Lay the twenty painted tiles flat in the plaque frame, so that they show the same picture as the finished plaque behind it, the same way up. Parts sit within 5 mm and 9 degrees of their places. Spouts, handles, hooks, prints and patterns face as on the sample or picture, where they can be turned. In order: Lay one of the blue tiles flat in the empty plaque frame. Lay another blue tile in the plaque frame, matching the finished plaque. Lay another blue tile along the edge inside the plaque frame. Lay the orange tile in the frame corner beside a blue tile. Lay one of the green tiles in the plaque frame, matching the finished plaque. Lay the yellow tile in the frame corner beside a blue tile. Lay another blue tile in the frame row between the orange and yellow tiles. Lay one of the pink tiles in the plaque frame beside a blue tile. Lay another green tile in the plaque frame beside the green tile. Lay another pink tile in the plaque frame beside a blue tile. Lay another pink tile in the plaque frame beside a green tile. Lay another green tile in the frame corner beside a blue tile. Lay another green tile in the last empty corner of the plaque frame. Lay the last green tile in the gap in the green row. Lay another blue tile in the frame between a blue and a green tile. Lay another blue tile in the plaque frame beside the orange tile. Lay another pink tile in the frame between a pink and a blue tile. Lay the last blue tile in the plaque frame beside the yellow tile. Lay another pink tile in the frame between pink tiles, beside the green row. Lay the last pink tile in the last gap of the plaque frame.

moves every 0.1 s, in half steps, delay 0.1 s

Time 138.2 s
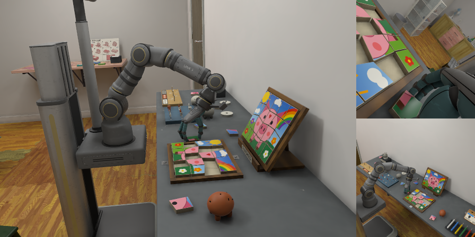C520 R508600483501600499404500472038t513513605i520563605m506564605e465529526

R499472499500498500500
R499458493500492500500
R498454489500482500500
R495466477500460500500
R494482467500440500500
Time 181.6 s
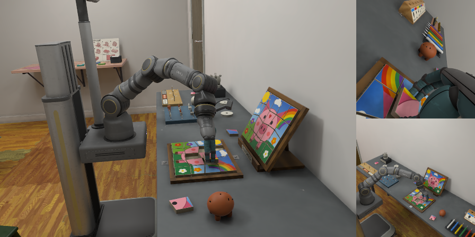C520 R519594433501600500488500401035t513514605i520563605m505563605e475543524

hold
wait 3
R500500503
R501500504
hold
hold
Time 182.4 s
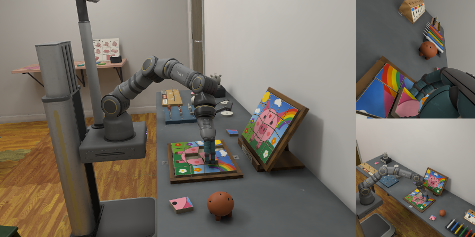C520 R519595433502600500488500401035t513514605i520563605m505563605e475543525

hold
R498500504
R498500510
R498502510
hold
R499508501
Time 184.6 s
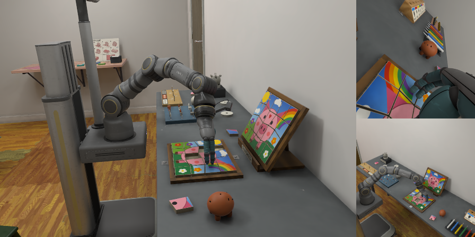C520 R519594435502600500488500401052t513507605i520571606m505572605e474542526

R532452571
R544470595
R555488615
R557496621
R557498624
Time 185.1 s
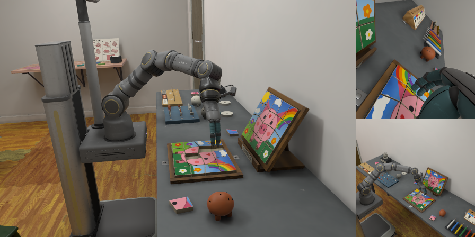C520 R526586449502600499488500401059t513503605i520575606m505575605e474538535

R559500626
R559500626501498501500
R560502624
R557512618
R553524611
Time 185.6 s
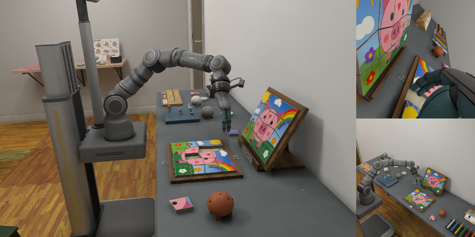C520 R538586476501600499489500401059t513503605i520575606m505575605e474537548

R542534589
R529536563
R514526533501500499500
hold
hold
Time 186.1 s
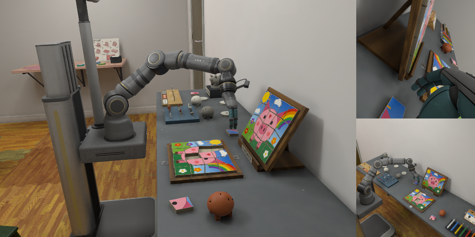C520 R547592494501600500489500401059t513503605i520575606m505575605e476541555

hold
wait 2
R500498497
hold
R500500497
hold
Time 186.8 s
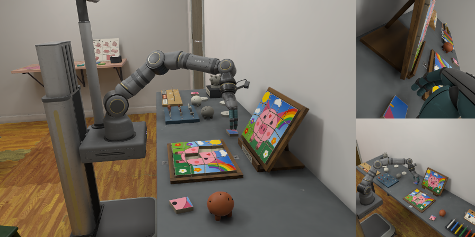C520 R547592494502600500489500401059t513503605i520575606m505575605e476541555

hold
R500518500t500503500i500496500m500495500
R500536500
R500548500i500496500m500495500
R501542499t500503500i500496500m500495500
R501528499t500503500i500496500m500495500
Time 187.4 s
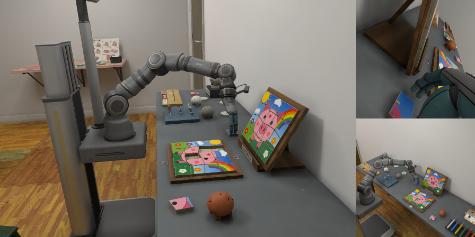C520 R547598494502600500489500401052t513506605i520571606m505570605e477542556

Ri500495500m500495500
Rt500503500i500495500m500495500
Rt500503500i500495500m500495500
Rt500504500i500494500m500495500
Rt500499500i500494500m500499500
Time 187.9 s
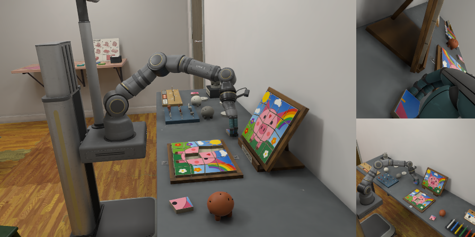C520 R547601494502600500489500401041t513509605i520564606m505563606e478543556

Ri500494500
Rt500502499i500499499m500498499
Rt500508499i499498499m500496499
R499498499t501513499i499497499m500494499
R499486499t501512499i499495499
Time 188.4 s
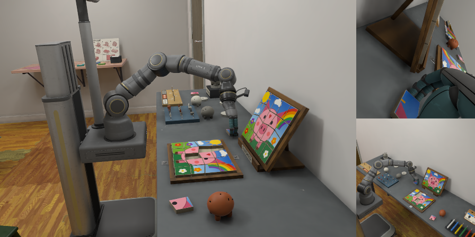C520 R547601494502600500489500401039t513509604i520561605m505562605e478543556

R499472499500498500500t501512499i499494499m500493498
R497446494500492500500
R493428487500484500500
R486428473500464500500i500494499
R479442457500446500500
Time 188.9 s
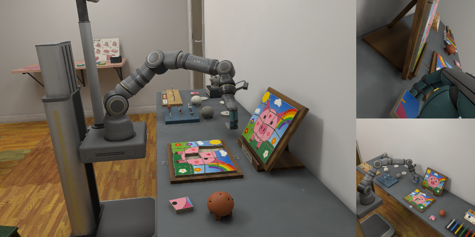C520 R547592493502600500494500400038t513510604i520560605m506561605e476540555

R471468445500430500500
R469484436500422500500
R467496435500416500500
R467500435500416500500
R467500435500416500500
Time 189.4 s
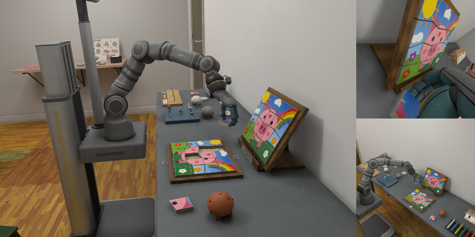C520 R540586481501600501546501411038t513510605i520560605m506561605e463527548

R466500433500416500500
R467498432500414500500
R467498432499414499500
R469498434499414499500
R469504436499418499500
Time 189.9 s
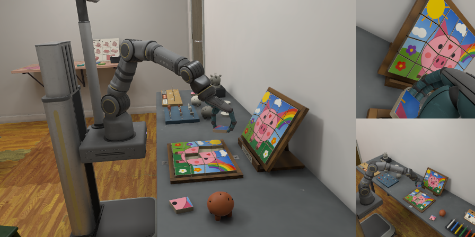C520 R533586467500600502589501454038t513510605i520560605m506561605e454524531

R473522444499428499500
R478540455500444500500
R486548473500464500500
R493544487
R499528496500494500500
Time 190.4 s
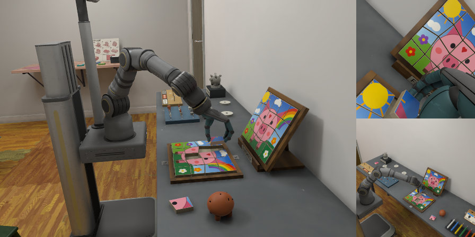C520 R528592457500600502600500497038t513510605i520560605m506561605e455531516

hold
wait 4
R500500503
hold
hold
hold
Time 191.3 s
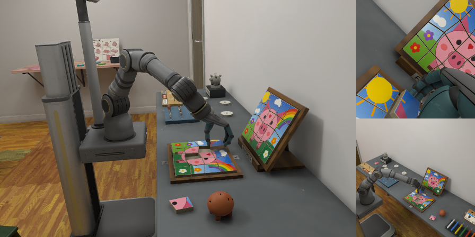C520 R528595457500600502600500498038t513510605i520560605m506561605e455532515

hold
R506500500500496500500
R508500500500494500500
R508502500
R503502500
R501506501
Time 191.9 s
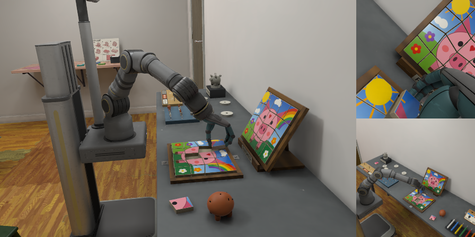C520 R529595457500600502600500500038t513510605i520560605m506561605e456533514

R500510500
R500514500
R500516500
hold
hold
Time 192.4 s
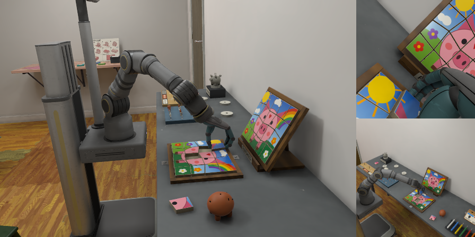C520 R529598457500600502600500500038t513510605i520560605m506561605e456533514

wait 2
R500500500t500506500i500497500m500497500
R500502500t499500500i500499500m500499500
Rt500499500i500501500m500501500
R500498500t500499500i500502500m500502500
R500494500t500498500i500503500m500503500
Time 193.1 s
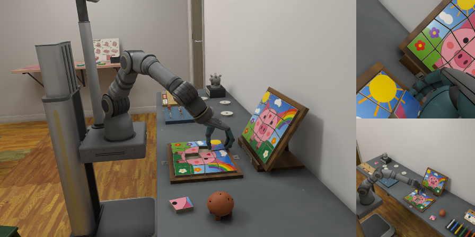C520 R529598457500600502600500500040t513508605i521560605m506562605e456533513

R500488500t500498500i500503500m500503500
R501482501t500495500i500509500m500508500
R501470504t500498500
R501448518500496500500t500501500
R498428537500492500500i499503500
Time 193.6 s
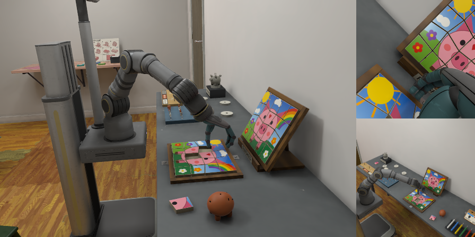C520 R529596457500600502600500500052t513505605i521569606m506569606e456533514

R497424568500484500500
R495434595500478500500
R494458617500472500500
R493478626500470500500
R493494629501470501500
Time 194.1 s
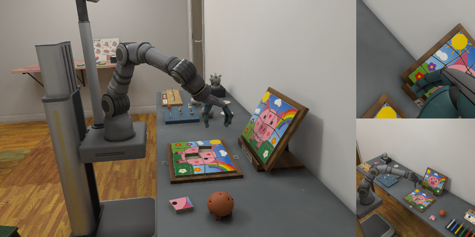C520 R529582472500600501599500512052t513507605i520571606m506571605e451525522

R495498630501470501500
R493500631501470501500
R493500631501470501500
R492500630501470501500
R493500629501470501500
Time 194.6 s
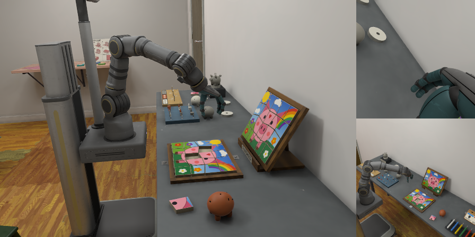C520 R527581500499600501594500534052t513507605i520571606m506571605e442519533

R493500629500470500500
R493500629500470500500
R492500630500470500500
R492498630501468501500
R492500630501468501500
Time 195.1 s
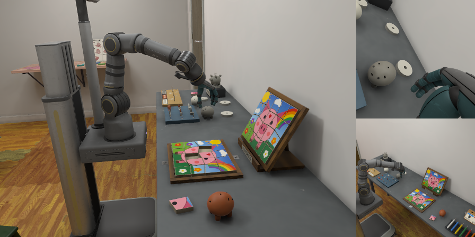C520 R526581527499600500585501553052t513507605i520571606m506571605e436517541

R493500629503470500500
R495500630501470499500
R495498630501470499500
R493500629500470500500
R493500629501470501500
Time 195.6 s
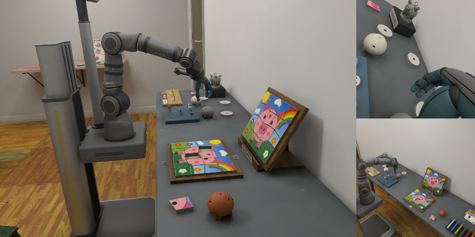C520 R524581555499600500570500571052t513507605i520571606m506571605e433516545

R493500629501470501500
R493500629501470501500
R493498629501470499500
R493500629501470499500
R493500629501470499500
